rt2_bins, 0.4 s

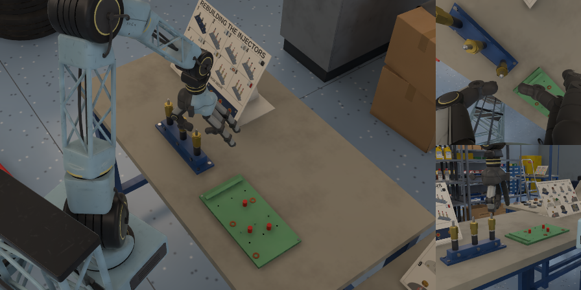R 550 64 167, 1 -3 -100, 35 -94 3, 37, tips 0 -32 158, 30 111 167, 0 28 160, -30 112 166. Camera -392 -682 1434, 54 39 -74, 58 -81 0

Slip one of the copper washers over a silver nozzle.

0 91 59 127 129 129 133 197 128 130 128 128 132 124 128 128 128 128 133 124
